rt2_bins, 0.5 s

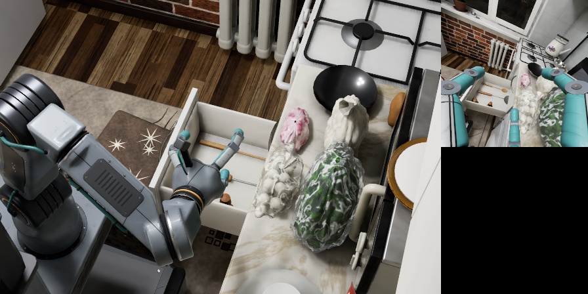R 162 -381 594, 94 0 -35, -5 -99 -14, 105, tips 0 -64 147, 51 30 147, -51 30 147. Camera -507 -623 1703, 51 18 -84, 32 -95 -1

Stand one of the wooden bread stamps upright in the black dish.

0 148 150 107 184 172 156 132 128 139 128 116 121 128 140 121 128
